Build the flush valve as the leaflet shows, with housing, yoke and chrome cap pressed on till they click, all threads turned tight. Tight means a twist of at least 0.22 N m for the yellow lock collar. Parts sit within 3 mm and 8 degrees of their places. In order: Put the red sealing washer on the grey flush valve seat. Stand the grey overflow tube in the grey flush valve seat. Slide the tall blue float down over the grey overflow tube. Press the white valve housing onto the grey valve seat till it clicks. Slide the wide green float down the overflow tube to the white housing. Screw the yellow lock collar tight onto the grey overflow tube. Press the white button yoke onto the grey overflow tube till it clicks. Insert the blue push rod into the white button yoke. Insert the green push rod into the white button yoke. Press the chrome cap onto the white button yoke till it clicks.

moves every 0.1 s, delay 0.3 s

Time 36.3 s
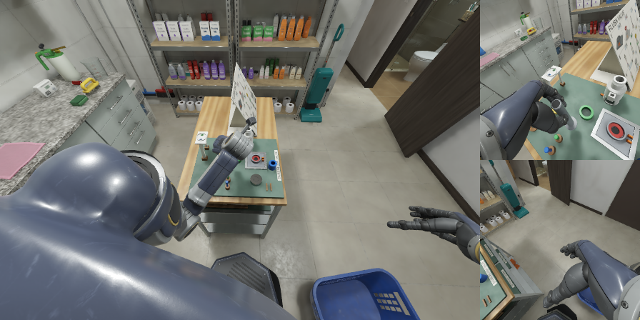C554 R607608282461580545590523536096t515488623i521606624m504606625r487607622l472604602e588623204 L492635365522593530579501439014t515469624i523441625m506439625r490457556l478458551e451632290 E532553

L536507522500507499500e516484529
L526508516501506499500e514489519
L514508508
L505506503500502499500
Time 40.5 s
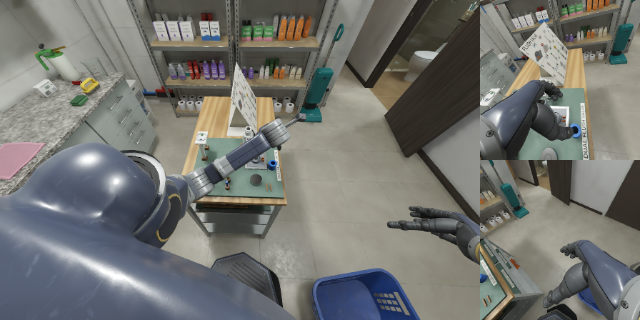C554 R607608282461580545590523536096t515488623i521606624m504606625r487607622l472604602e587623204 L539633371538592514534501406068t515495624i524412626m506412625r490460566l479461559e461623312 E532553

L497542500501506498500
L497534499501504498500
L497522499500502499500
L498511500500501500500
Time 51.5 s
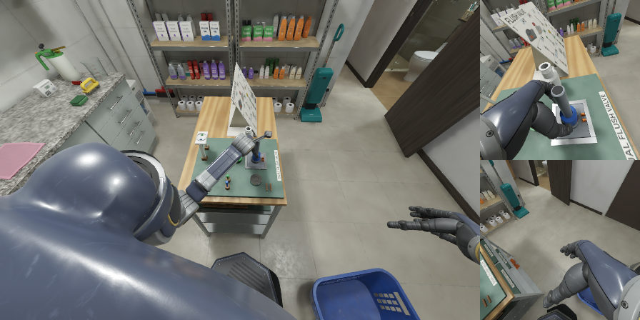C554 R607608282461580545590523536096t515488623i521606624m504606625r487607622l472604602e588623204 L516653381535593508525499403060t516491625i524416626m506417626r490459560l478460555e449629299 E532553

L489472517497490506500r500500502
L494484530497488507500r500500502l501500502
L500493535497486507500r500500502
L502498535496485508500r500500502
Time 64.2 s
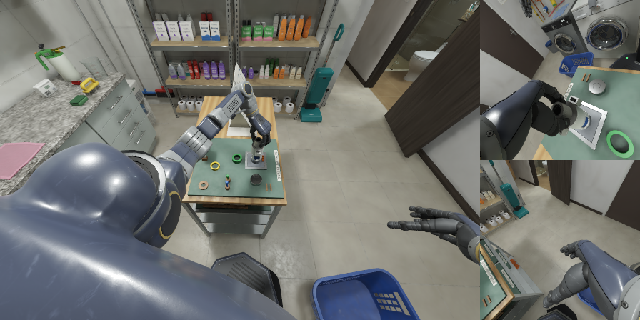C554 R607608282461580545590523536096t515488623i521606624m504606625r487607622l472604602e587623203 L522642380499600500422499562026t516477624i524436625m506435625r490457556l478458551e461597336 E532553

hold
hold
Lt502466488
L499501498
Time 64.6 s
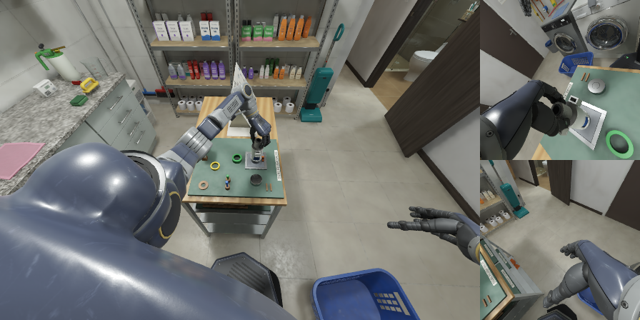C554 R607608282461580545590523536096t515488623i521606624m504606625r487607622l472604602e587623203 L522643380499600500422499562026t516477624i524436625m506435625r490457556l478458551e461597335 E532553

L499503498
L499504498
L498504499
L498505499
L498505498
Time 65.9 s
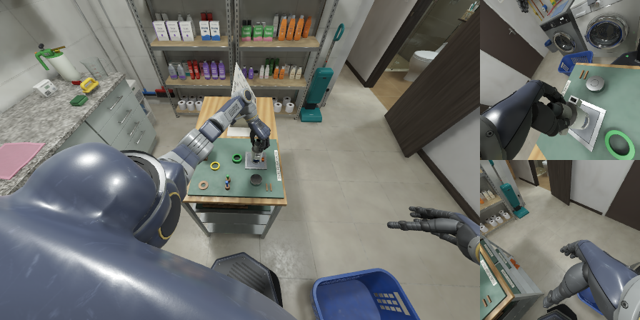C554 R607608282461580545590523536096t515488623i521606624m504606625r487607622l472604602e587623203 L522648380499600500422499562026t515477624i524436625m506435625r490457556l478458551e462598335 E532553

L499500499
hold
hold
hold
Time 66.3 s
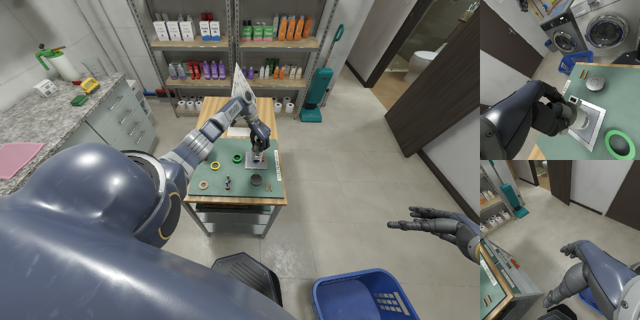C554 R607608282461580545590523536096t515488623i521606624m504606625r487607622l472604602e588623204 L522649380500600500422499562026t515477625i523437625m506435625r490457556l478458551e463598335 E532553

hold
hold
L498501499t505453479i496524490m499522489
L498504499t506447471i496529487m499526486
L498506498t507446470i498530486
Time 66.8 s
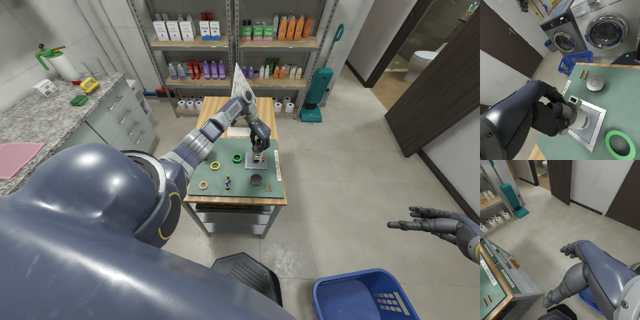C554 R607608282461580545590523536096t515488623i521606624m504606625r487607622l472604602e588623204 L522648380499600500422499562026t515477625i524436625m506435625r490457556l478458551e463598335 E532553

L498508498m500526486
L498510499
L498512499499500500500
L498514499t508446469i497529487
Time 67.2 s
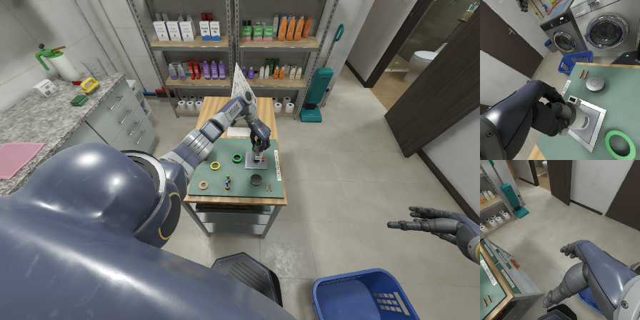C554 R607608282461580545590523536096t515488623i521606624m504606625r487607622l472604602e588623204 L522649380500600501422499562025t515476624i522436625m504436625r490457556l478458551e463598335 E532553

L499516499
L499518498
L499519498
L499521498
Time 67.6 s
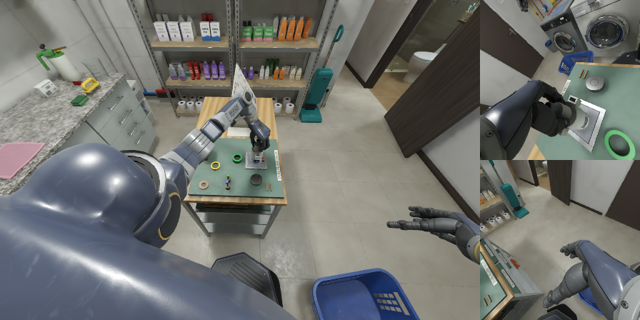C553 R607608283461580545590523536096t515488623i521606624m504606625r487607622l472604602e588623205 L522650381500600500422500562025t516477624i523437625m504436624r490457556l478458551e464598336 E532553

L499521498
L499501500500500500500
hold
hold
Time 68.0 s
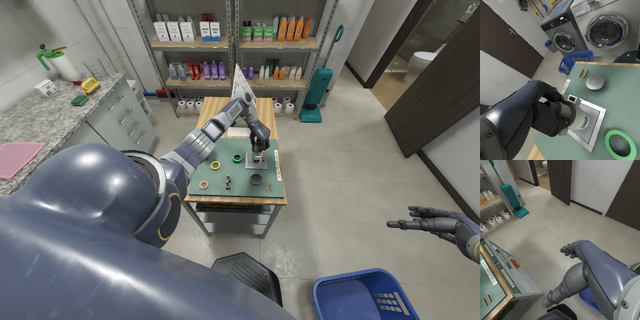C553 R607608283461580545590523536096t515488623i521606624m504606625r487607622l472604602e588623205 L523651382500600501422500562025t517477624i524437625m504437624r490457556l478458551e465598337 E532553

hold
L498503498
hold
R499501500
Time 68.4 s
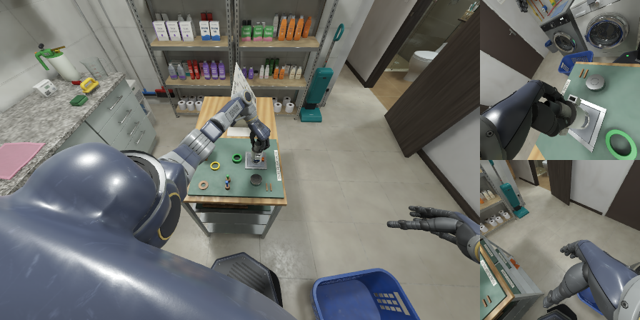C554 R607608282461580545590523536096t515488623i521606624m504606625r487607622l472604602e588623204 L522650381500600500422500562025t517477624i524437625m504437624r490457556l478458551e463598335 E532553

L499503498499500501500t503459483i497521492m501518492
L499502497t500487497i499506498m500506498
L499501497t500501500i500499500m500499500
L499500498t500501500i499497500m499498500
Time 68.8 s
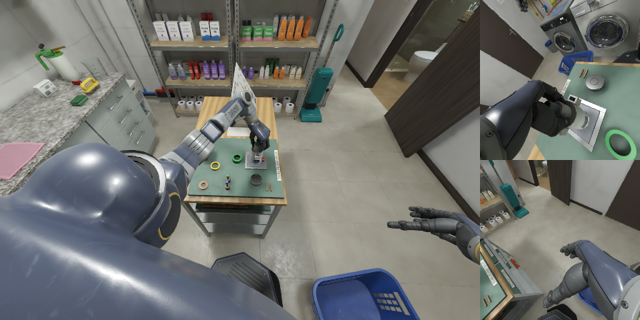C554 R607608282461580545590523536096t515488623i521606624m504606625r487607622l472604602e588623204 L522650381500600500422500562025t517477624i524437625m504437624r490457556l478458551e463599335 E532553

L498498498t500501499i500496500m500496500
L498494498500499500500t500502499i500495500m500495500
L498488498500497500500t499508499i500488500m501487501r500500503l500501501
L498479499499494500500t499516500i500481500m501480501r500502506l501502505
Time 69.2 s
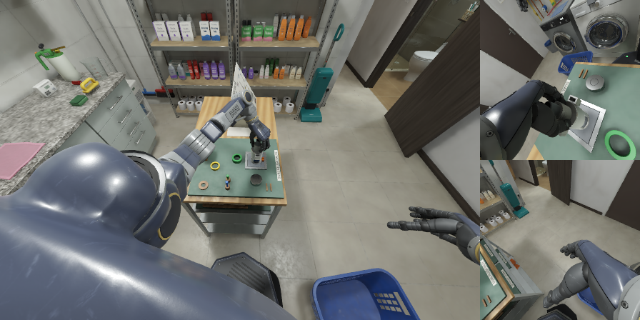C554 R607609282461580545590523536096t515488623i521606624m504606625r487607622l472604602e587623203 L522650380499600500422500562031t517481625i524435625m504435624r490457556l478458551e463598335 E532553

L498471499498490500500t499520500i500477500m501475501r500504505l500501504
L498466499498485499500t499513500m501484500r500502505l501501506
L498465499497482500500t499505500r500501504
L497468499496482500500r500499503l501501504
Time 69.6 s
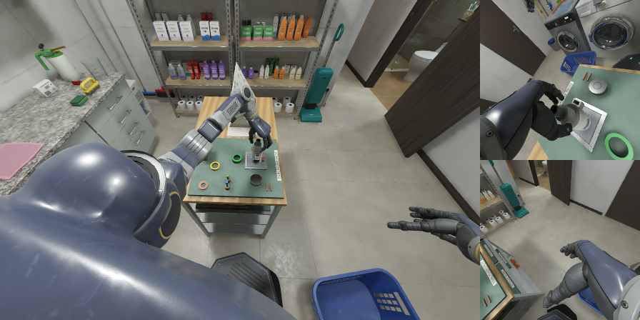C554 R607608282461580545590523536096t515488623i521606624m504606625r487607622l472604602e587623203 L522643380499600498418500557060t516493624i524418626m505417625r490458560l478460554e461599334 E532553

L496473500496482500500r500500502e494497502
L494484500497482500500l500500501e492501499
L491494501497482500500
L489501501496482500500
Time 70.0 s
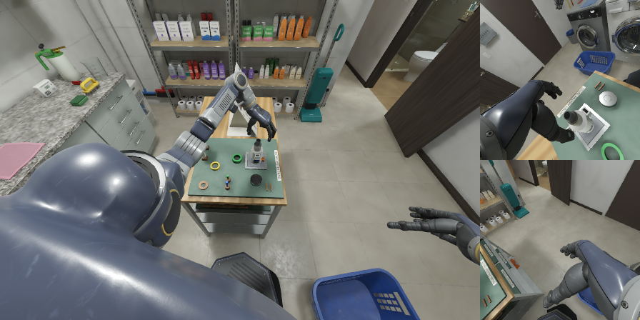C554 R607608282461580545590523536096t515488623i521606624m504606625r487607622l472604602e587623203 L521627380500600493404502529080t515501624i524406626m506406625r490460565l479461559e455600334 E532553

L488504501497483500500
L488506500497483500500
L488506500497482500500
L488506500497482500500
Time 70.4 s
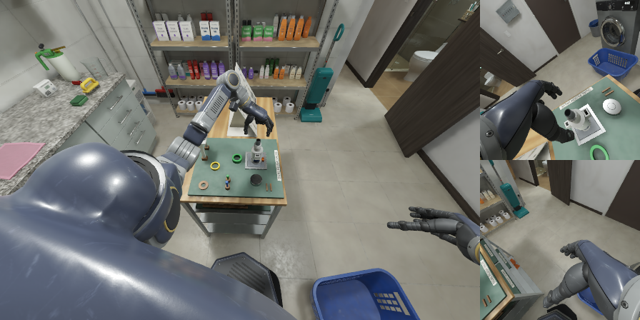C554 R607609282461580545590523536096t515488623i521606624m504606625r487607622l472604602e587623203 L518626380503599489400503502080t515501624i524406626m506406625r490460566l479461560e450604330 E532553

L488506501497482500500
L488505501497482500500
L488505500497483500500
L488506500497483500500
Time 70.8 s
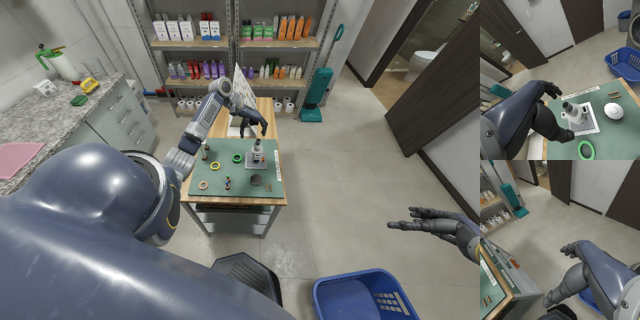C554 R607609282461580545590523536096t515488623i521606624m504606625r487607622l472604602e587623203 L513628381506599485404502474080t515501624i524406626m506406625r490460566l479461560e447611324 E532553

L488506501497482499500
L487506501498482499500
L487506500498482498500e496509487
L486506500498482497500
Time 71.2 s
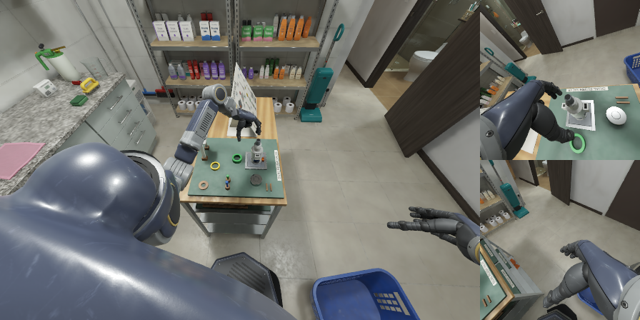C554 R607609282461580545590523536096t515488623i521606624m504606625r487607622l472604602e587623203 L509631381511598483414501448080t515501624i524406626m506406625r490460566l479461560e445616318 E532553

L486506500499483497500
L487507500499483497500
L487506500499482497500
L486506500499482497500
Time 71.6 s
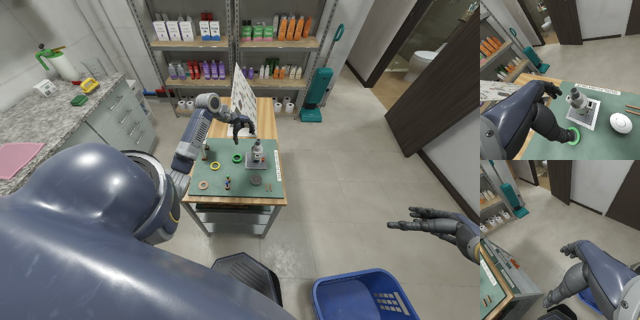C554 R607609282461580545590523536096t515488623i521606624m504606625r487607622l472604602e587624203 L504633382520597485432502427080t515501624i524406626m506406625r490460566l479461560e443621310 E532553

L486507500499482497500
L487507500499482497500
L487508500499482498500
L489512500498483497500
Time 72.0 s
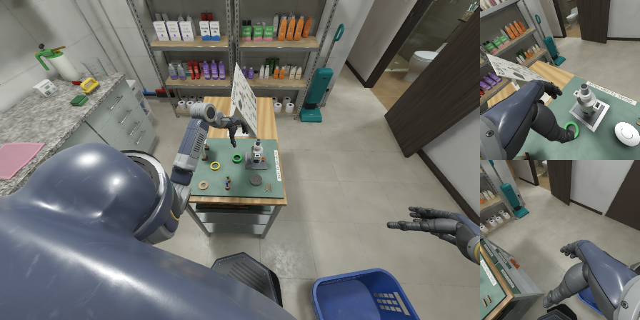C554 R607609282461580545590523536096t515488623i521606624m504606625r487607622l472604602e587624204 L499636382527596489452503412080t515501624i524406626m506406625r490460566l479461560e444625304 E532553

L492518499499483497500
L495524499499482497500
L498528499499482497500
L499530498499482497500
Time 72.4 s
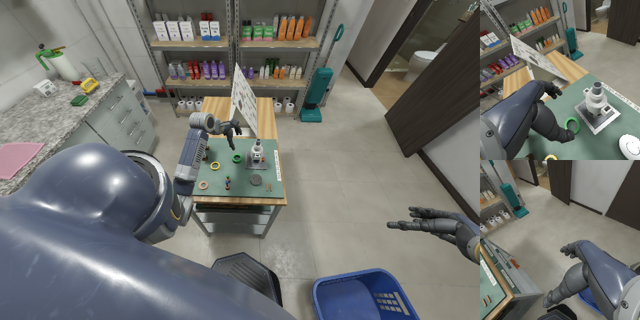C554 R607609282461580545590523536096t515488623i521606624m504606625r487607622l472604602e587624204 L495640383534594495478503402080t515501624i524406626m506406625r490460566l479461560e447630296 E532553

L498530498499483497500
L498529499499484498500
L498527499499487498500
L498521499499492499500
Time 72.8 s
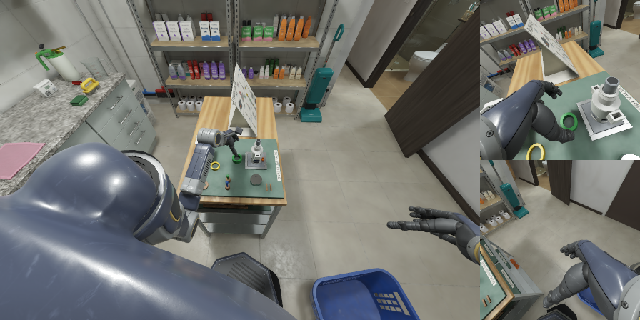C554 R607609282461580545590523536096t515488623i521606624m504606625r487607622l472604602e587624204 L495653383538592504506501400080t515501624i524406626m506406625r490460566l479461560e452633285 E532553

L498513499500496500500
L498506499
hold
hold
